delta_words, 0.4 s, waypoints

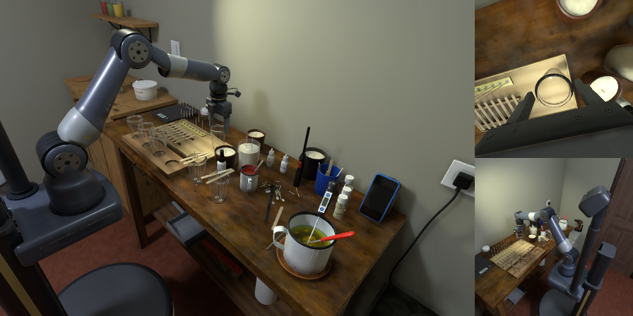R -58 506 1028, 0 100 0, 70 0 -72, 82. Base. Camera 618, 2 54 84, 100 -4 0

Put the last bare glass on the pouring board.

R down 13 tipaway 0 B500500500
